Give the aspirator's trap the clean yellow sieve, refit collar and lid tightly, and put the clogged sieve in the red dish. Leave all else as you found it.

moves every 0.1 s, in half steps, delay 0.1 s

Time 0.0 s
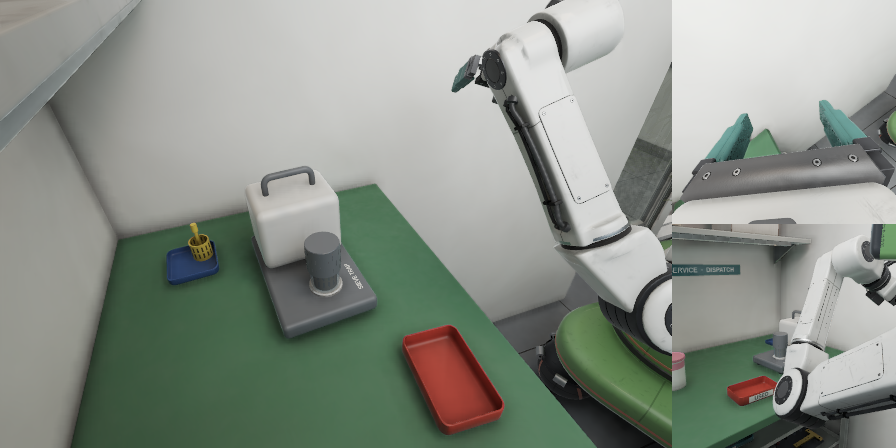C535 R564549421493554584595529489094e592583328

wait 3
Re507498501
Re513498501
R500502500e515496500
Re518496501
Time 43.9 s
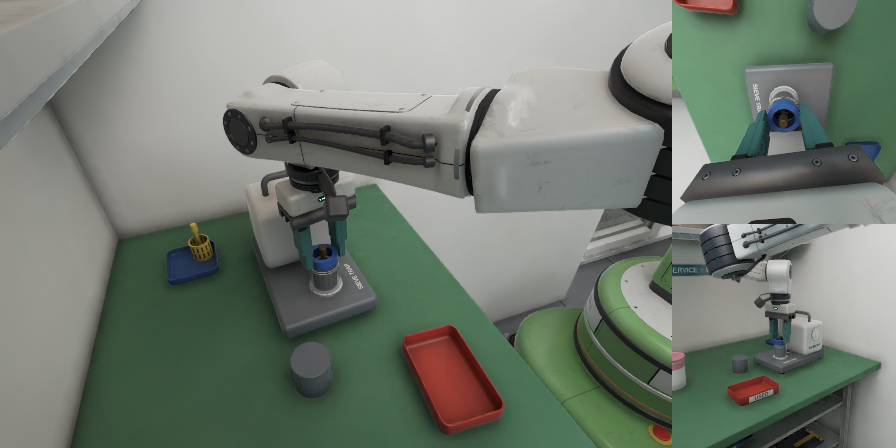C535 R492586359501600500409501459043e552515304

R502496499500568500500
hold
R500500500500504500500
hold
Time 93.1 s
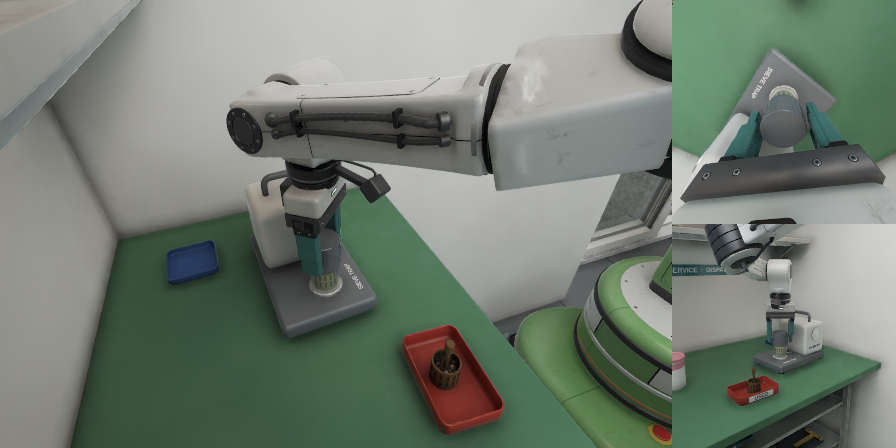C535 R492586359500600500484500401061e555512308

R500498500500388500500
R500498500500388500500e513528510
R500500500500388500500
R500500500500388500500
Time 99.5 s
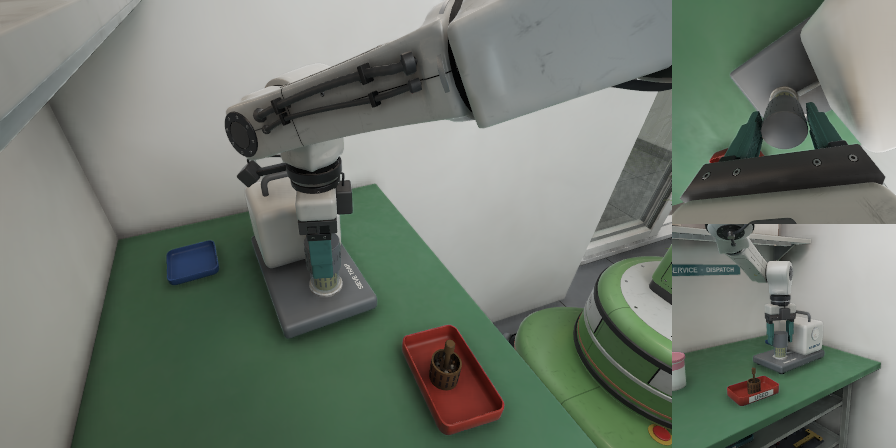C535 R492587359500600500487500599061e547496307

R500498500500392500500e506514499
R500500500500392500500
R500498500500392500500
R502500499500392500500e507518501
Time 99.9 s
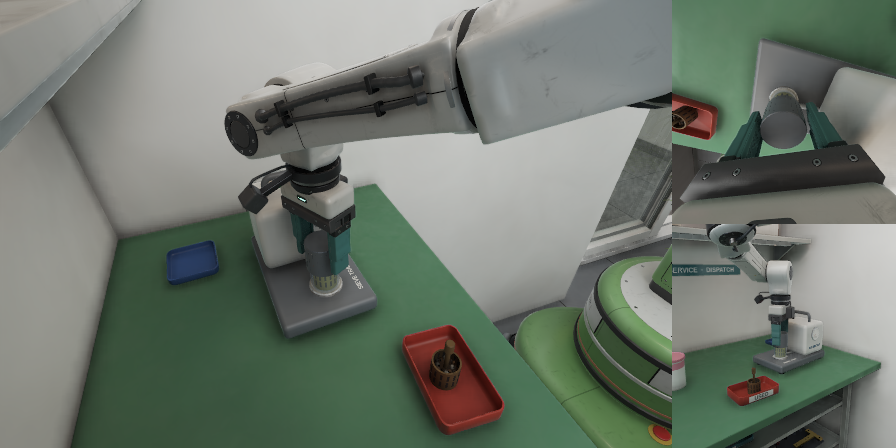C535 R492587359500600500421500561061e549499307

R501500502500392500500
R500498500500392500500
R501498502500392500500e507516501
R500500500500392500500
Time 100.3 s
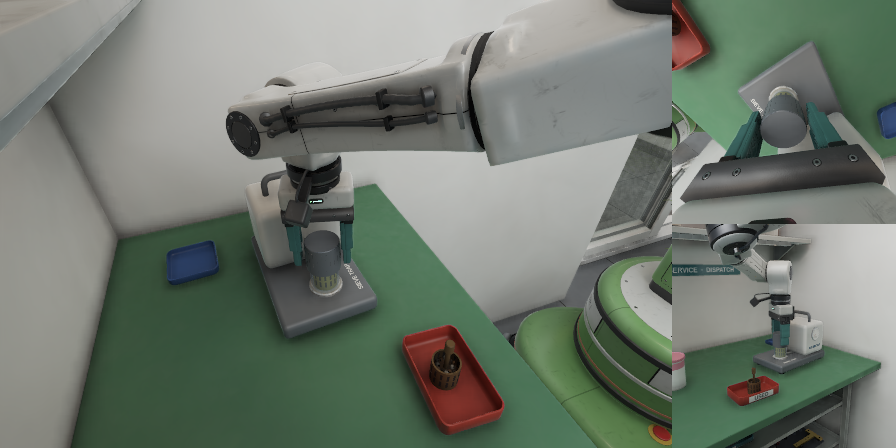C535 R492587359500600500401500488061e551503306

R501500502500392500500
R502500499500392500500e511524504
R500498500500392500500
R500500500500392500500
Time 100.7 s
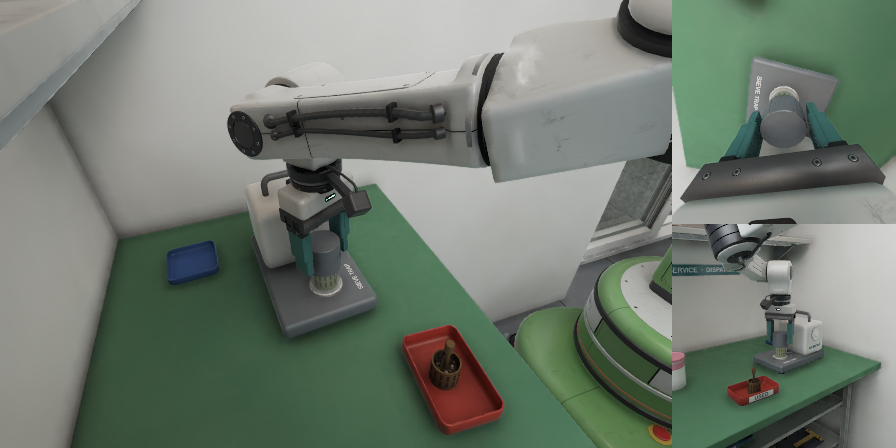C535 R492587359500600500446500416061e554508307

R501500502500392500500e510524507
R500498500500392500500
R500498500500392500500
R500500500500392500500e511530510
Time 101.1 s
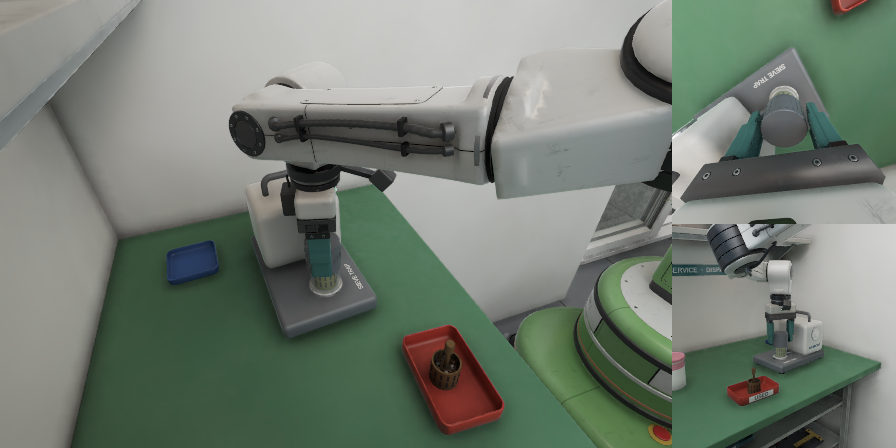C535 R492587359500600500511500401061e555512308

R500500500500392500500
R500500500500392500500e513528510
R501498502500392500500
R501498502500392500500
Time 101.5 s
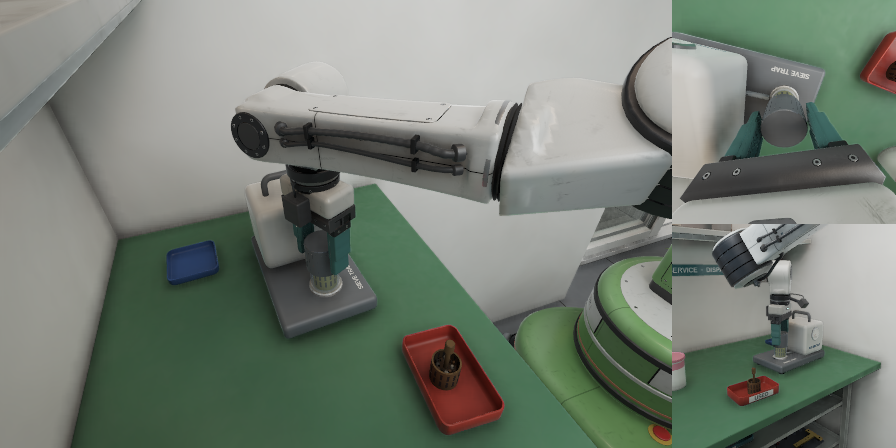C535 R492587359500600500578500437061e558519310

R500500500500392500500e515532515
R500500500500392500500
R500500500500392500500e514530518
R500500500500396500480
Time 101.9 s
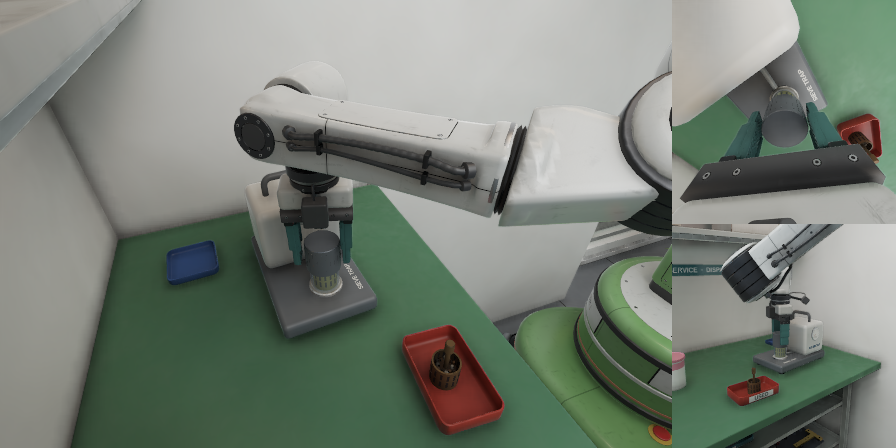C535 R492587359500600500600500510061e561526314

R500498500500418500500
R503500501500444500500
R500500500498472501500
R500500500498490501500
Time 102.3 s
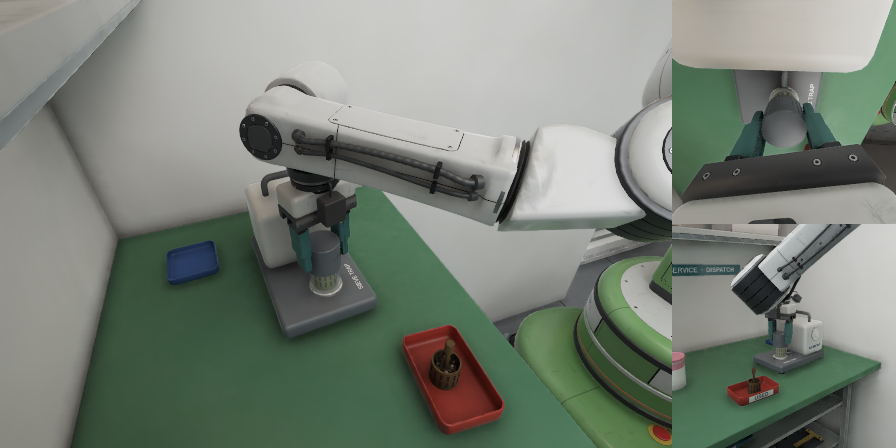C535 R492587359500600501581500559052e564532317

hold
hold
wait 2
R500500500500528500500e495486489
R500500500500558500500
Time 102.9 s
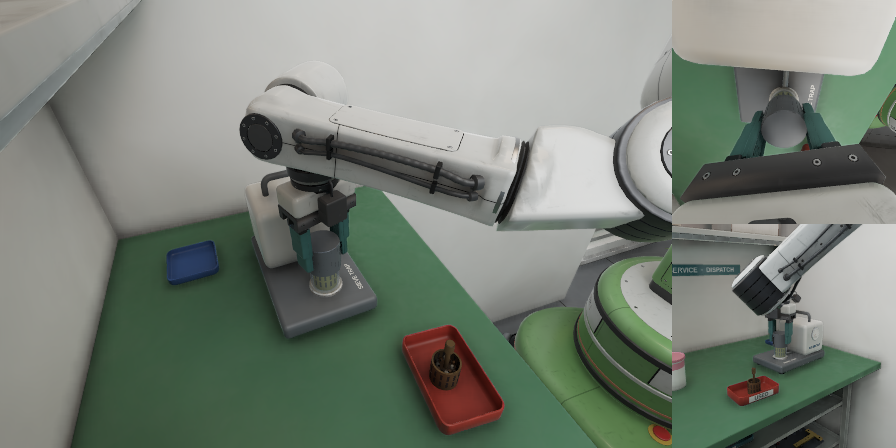C535 R492587359500600500581500559051e564532318

R500502500500582500500
R500502500500596500500e487468480
R500502500500602500500
R500502500500604500500
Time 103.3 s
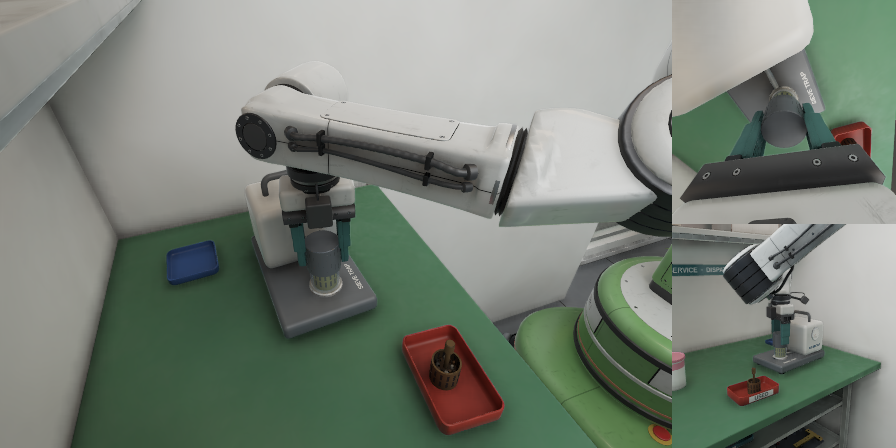C535 R492587359500600500600500502051e562527314

R500502500500606500500e486468482
R500502500500606500500
R500504500500604500500e485466485
R498504501500604500500
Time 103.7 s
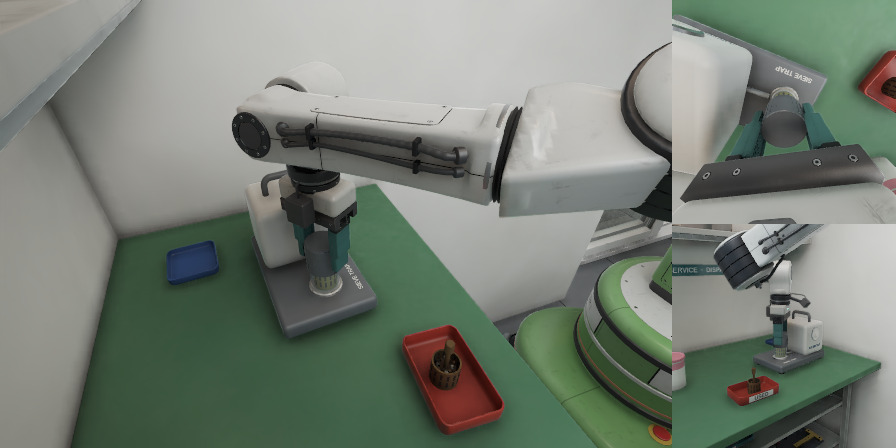C535 R492587359500600500574500433051e559520311

R498504501500606500500
R498504501500606500500e488474492
R498504501500604500500
R498506501500604500500e486472493
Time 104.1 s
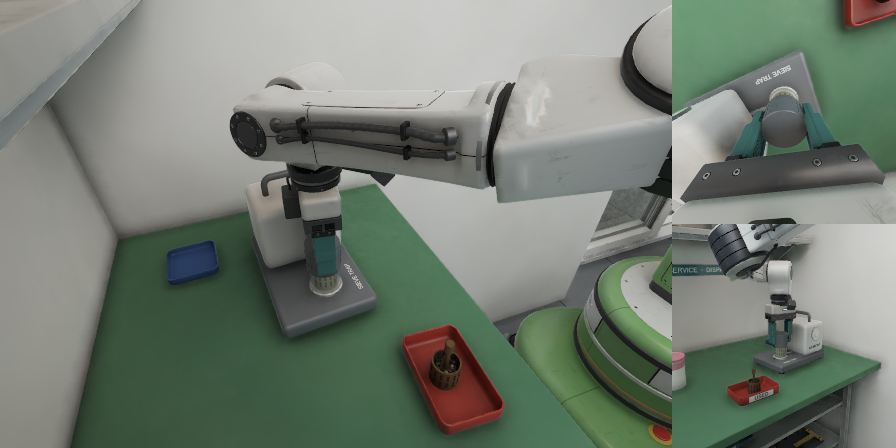C535 R492587359500600500508500400051e556514308

R498506501500604500500
R498506501500606500500
R498506501500606500500e487478499
R498506501500600500500
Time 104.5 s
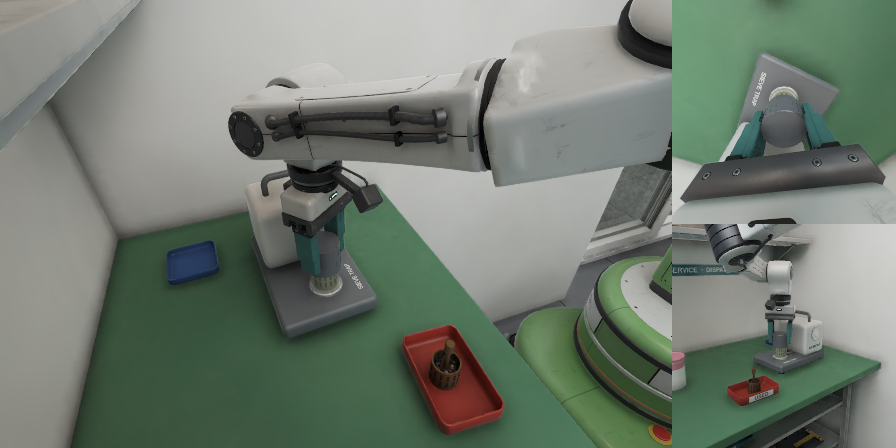C535 R492587359500600500430500428051e553507307

R498506501500578500500
R498508501500554500500
R498508501500542500500e492490501
R498508501500540500500
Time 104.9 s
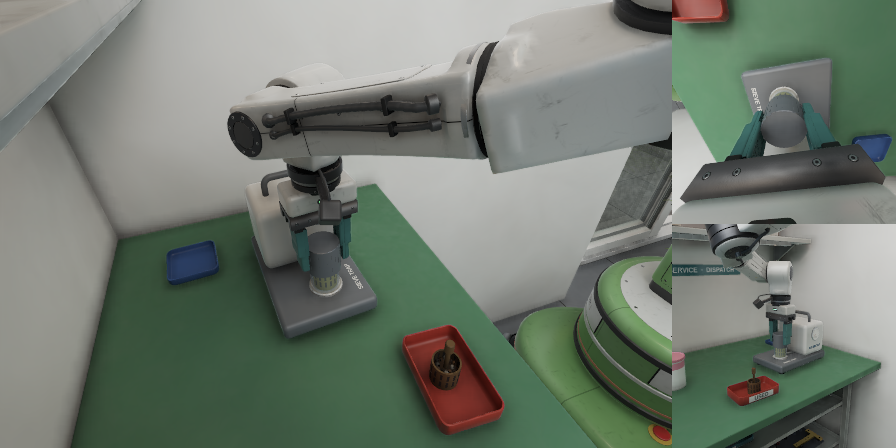C535 R492587359500600500407500463051e552505307

R500508500500538500500
R500508500500538500500
R500508500500538500500
R498508501500538500500
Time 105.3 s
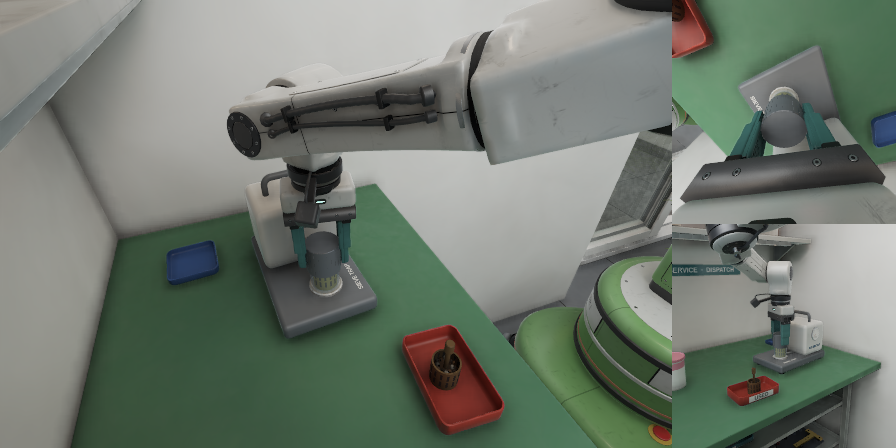C535 R492587359500600500400500490051e551503306

R498508501500538500500
R500508500500540500500
R500508500500540500500e493492503
R500508500500538500500
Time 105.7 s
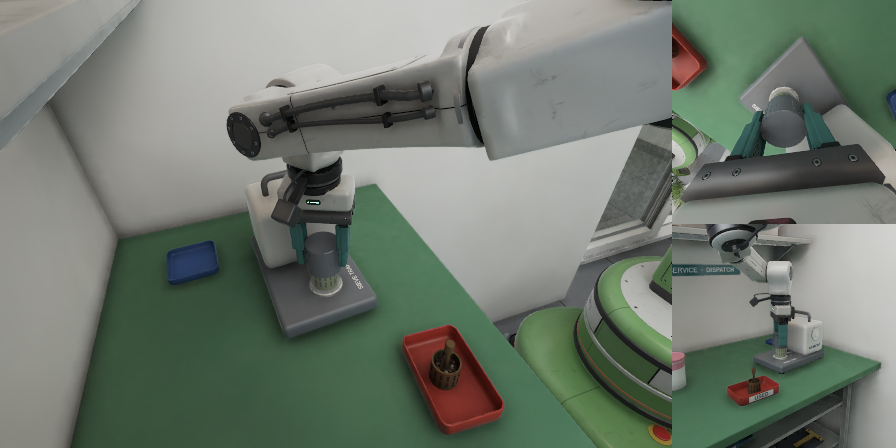C535 R492587359500600500402500518051e550502306

R500508500500538500500
R500508500500540500500
R500508500500542500500
R500500500500494500500
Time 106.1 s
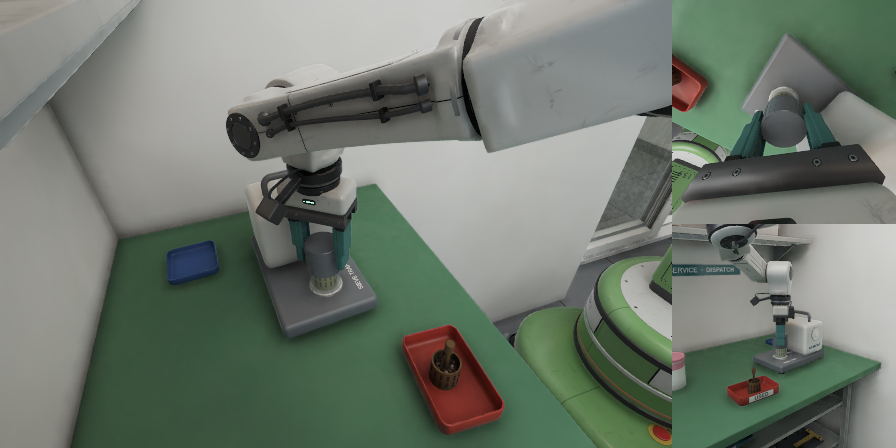C535 R492588359500600501409500543052e549500306

hold
hold
hold
hold
R500500500498510501500
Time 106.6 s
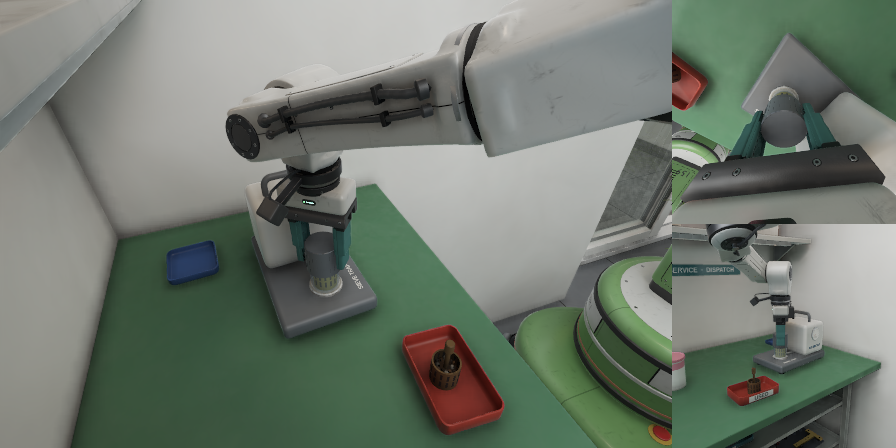C535 R492588359500600501406500535052e550501306

R500502500498518501500e496490500
R500502500498516501500
hold
hold
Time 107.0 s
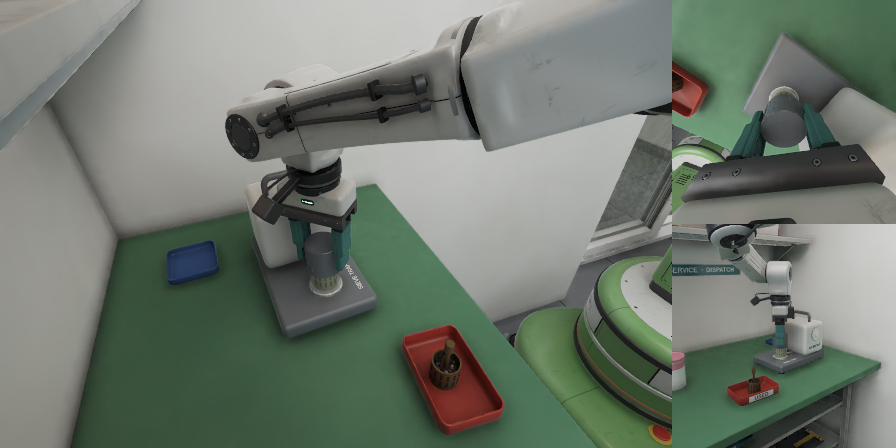C535 R492588359500600501409500542052e549500307

R500502500498508501500
R500502500498514501500
hold
hold
hold
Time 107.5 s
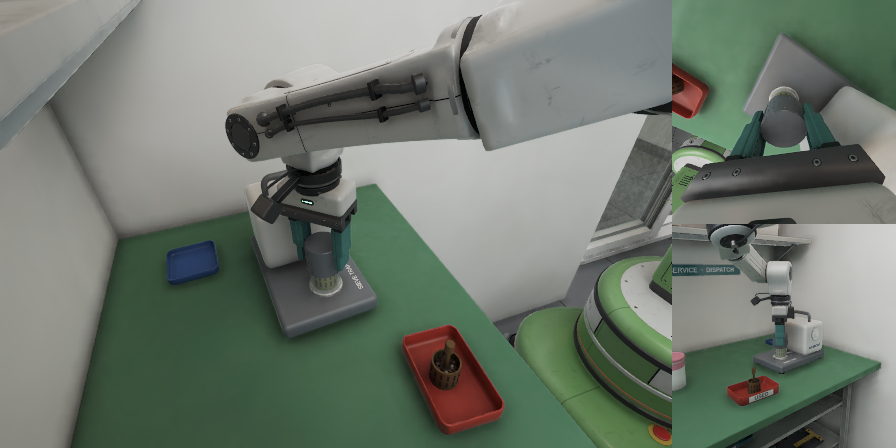C535 R492588359500600500410500544052e549500307

R500502500500510500516
hold
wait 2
R500502500500508500500
hold
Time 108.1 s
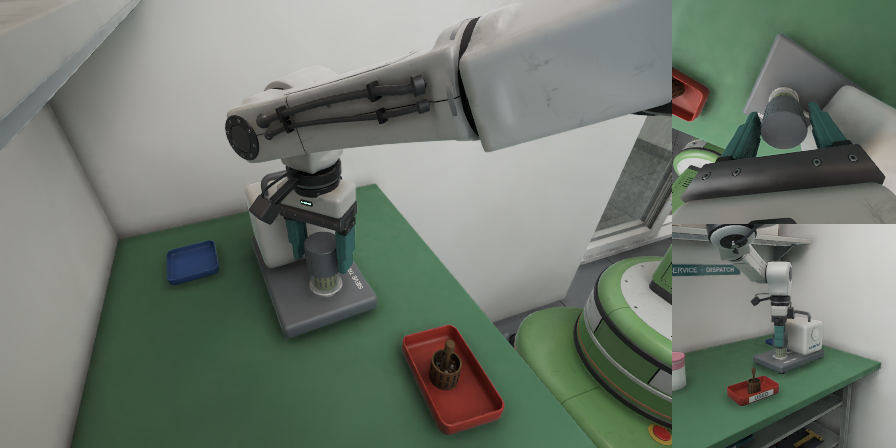C535 R492588359500600500412500547068e549500307

R500488500
R501466502
R500450500500500504500
R500446500500500509500
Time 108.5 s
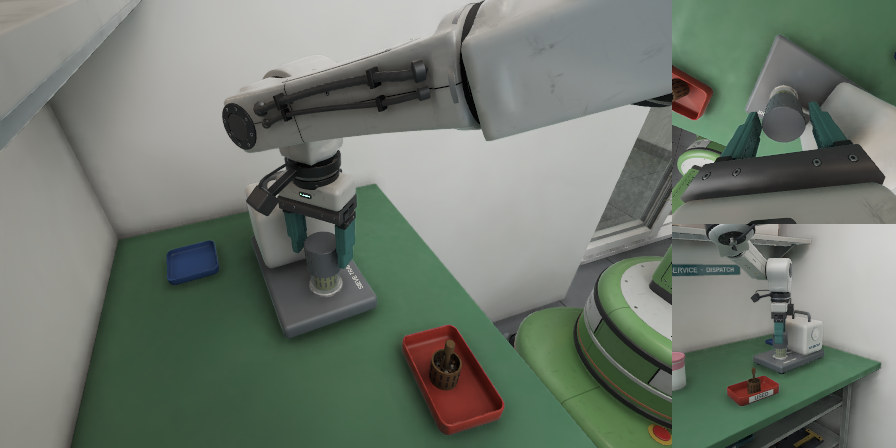C535 R492584359500600500412500548068e549498306

R497448499498500516500
R496452500496500526500e518464472
R497454497496500535500e526464469
R502456495496500537500
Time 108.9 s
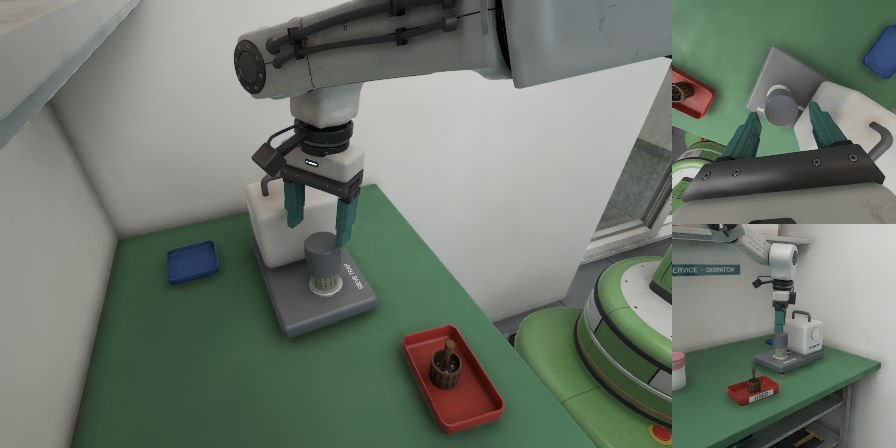C535 R491573358485599498413488548068e552492301

R506458493496500537500
R508458494496500535500
R512458493496500535500
R516462493496500537500
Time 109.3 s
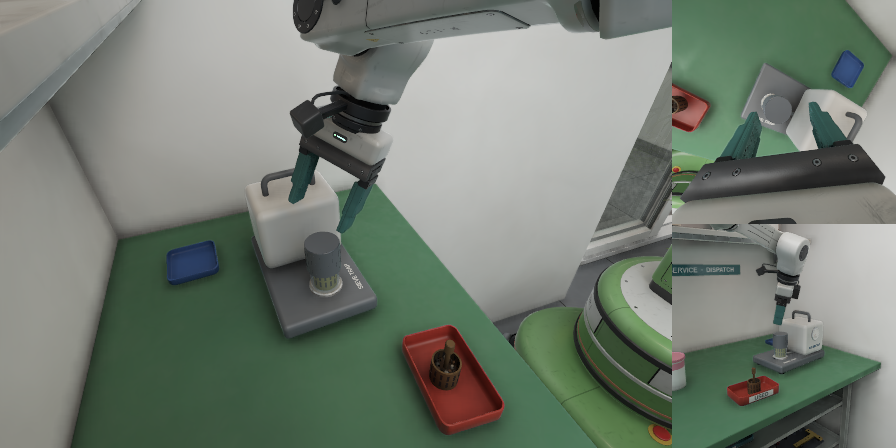C535 R492564357460592496419467549068e559487294

R522470490496500537500
R524478490497500534500
R520486491498500525500
R511494495497500512500
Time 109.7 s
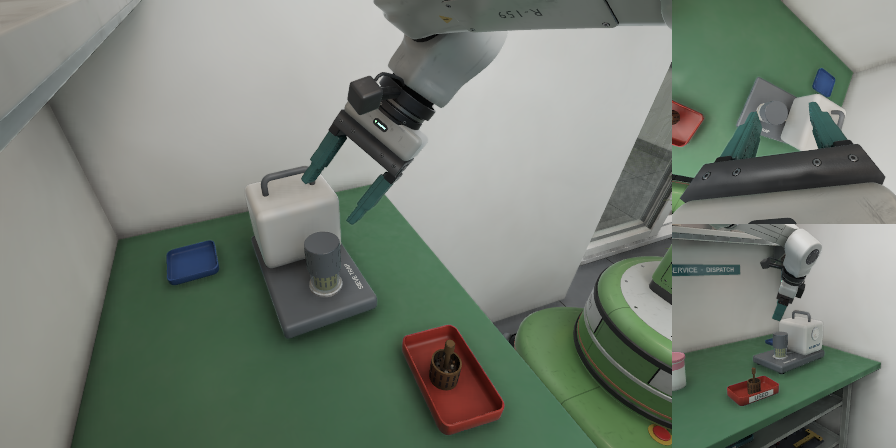C535 R497559355438579494430449550068e570488289

hold
R498500501500500500500
hold
hold
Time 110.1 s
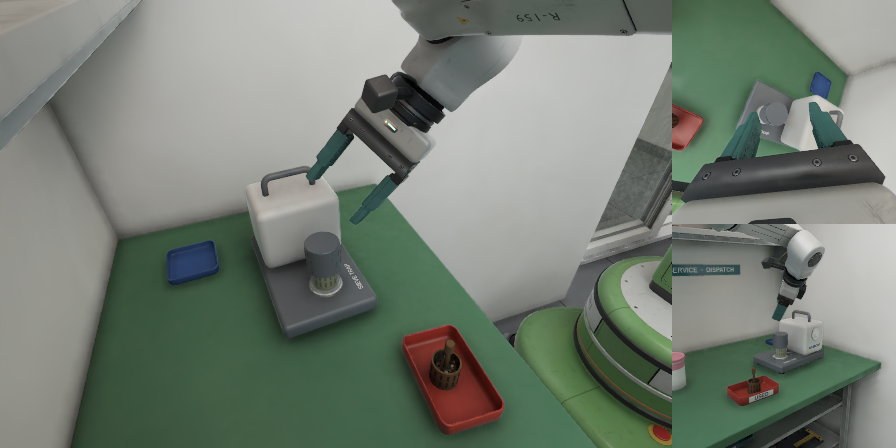C535 R497558355436577493432447550068e572490288

hold
hold
hold
hold
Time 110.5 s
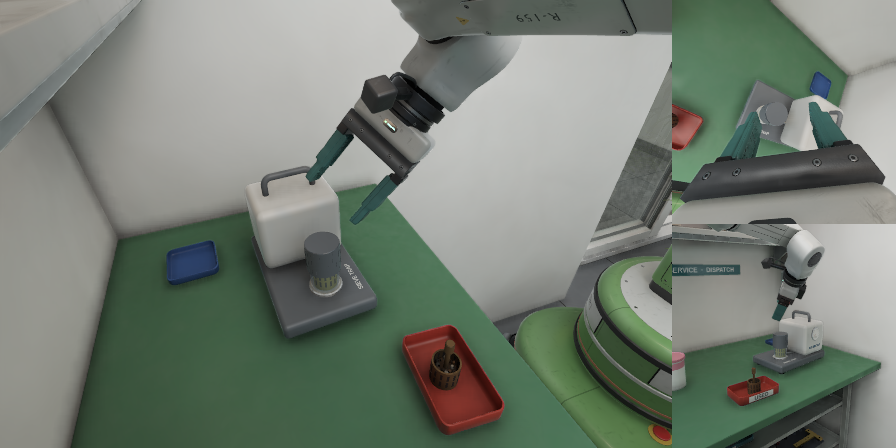C535 R497558355436577494431447550068e572490288

hold
hold
hold
hold
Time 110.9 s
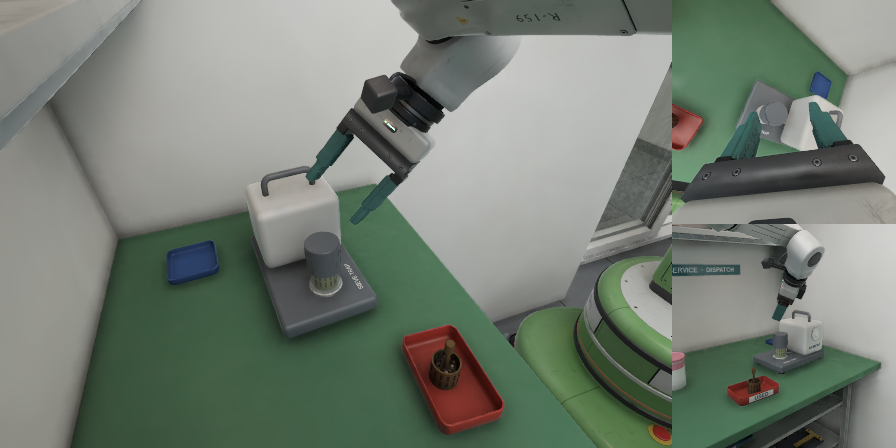C535 R497558355436577494431447550068e572490288

done
